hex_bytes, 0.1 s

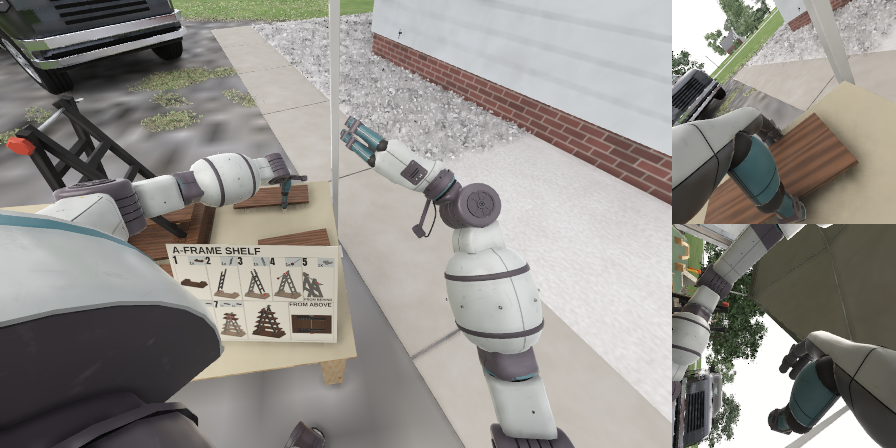R 59 286 475, -46 3 88, -67 -66 -33, 64, tips 21 16 153, 34 100 154, 9 100 154. L -221 732 779, -12 99 -1, 11 0 -99, 106, tips 22 4 153, 30 -123 155, 6 -121 154. Base. Head 34 50. Camera 1475, 0 77 64, 100 0 0

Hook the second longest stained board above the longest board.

80080080080080080075F80080080080080080080080080080080080080080080044380C7597F880387180C7FF8517FC800800800800800
